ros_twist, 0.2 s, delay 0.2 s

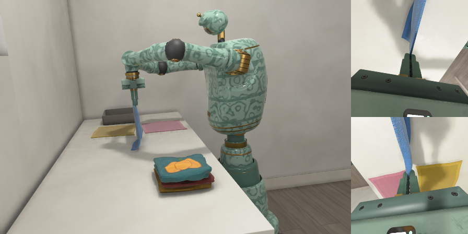R 550 -101 1027, -1 -3 -100, 100 0 -1, 4. L 549 101 1041, 0 1 -100, -100 0 0, 3. Base. Camera 548 1587 1282, -13 -97 -22, -99 14 -6

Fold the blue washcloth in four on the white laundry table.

right_twist: {linear: {x: -0.124, y: 0.001, z: -0.077}, angular: {x: 0.00, y: 0.00, z: 0.00}}
right_gripper: {position: 0.000}
left_twist: {linear: {x: -0.121, y: 0.001, z: -0.078}, angular: {x: 0.00, y: 0.00, z: 0.00}}
left_gripper: {position: 0.005}
cmd_vel: {linear: {x: 0.000, y: 0.000}, angular: {z: 0.00}}
